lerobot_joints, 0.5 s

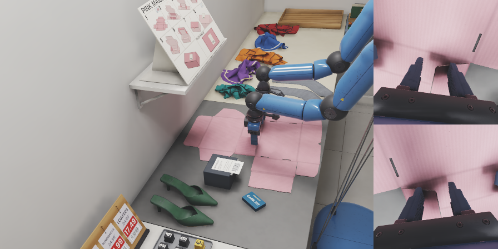R joints -10 19 67 12 -85 5, 544 -91 53, -1 20 -98, -7 98 20, 48. L joints -13 18 69 11 -84 16, 535 65 55, 1 -20 -98, -6 98 -20, 49. Torso joints 819. Base. Camera 227 1423 1076, 35 -75 -56, -93 -37 -9
{"right_j1.pos": -9.8, "right_j2.pos": 19.5, "right_j3.pos": 66.5, "right_j4.pos": 11.5, "right_j5.pos": -84.6, "right_j6.pos": 5.0, "right_grip.pos": 51, "left_j1.pos": -13.5, "left_j2.pos": 17.8, "left_j3.pos": 69.2, "left_j4.pos": 10.8, "left_j5.pos": -83.5, "left_j6.pos": 15.9, "left_grip.pos": 52, "t1.pos": 818.8, "forward.pos": 0.0, "left.pos": 0.0, "turn_left.pos": 0.0}

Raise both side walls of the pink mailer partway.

{"right_j1.pos": 1.1, "right_j2.pos": 8.0, "right_j3.pos": 85.3, "right_j4.pos": 8.0, "right_j5.pos": -94.2, "right_j6.pos": -4.3, "right_grip.pos": 51, "left_j1.pos": -3.9, "left_j2.pos": 4.2, "left_j3.pos": 90.1, "left_j4.pos": 8.2, "left_j5.pos": -93.5, "left_j6.pos": 7.9, "left_grip.pos": 52, "t1.pos": 819.0, "forward.pos": -0.2, "left.pos": 0.0, "turn_left.pos": 0.0}
